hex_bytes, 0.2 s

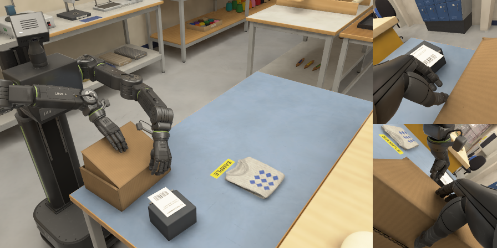R -295 735 1002, 10 99 -8, 77 -13 -63, 81, tips 12 -9 103, 18 91 104, 4 93 105, -11 90 102, -24 88 86. L -150 783 898, -32 94 -12, -34 0 94, 15, tips 16 -20 106, 18 -47 106, 3 -48 105, -11 -47 102, -23 -49 91. Base. Camera 882, -2 55 84, 100 4 0

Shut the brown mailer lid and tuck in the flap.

8027D37ED8A181680B1688017ED7FA8008008008047F47F9800800800800800800800800800800800800A6C7F47CA80E800800800800800800800800800800800800800800800
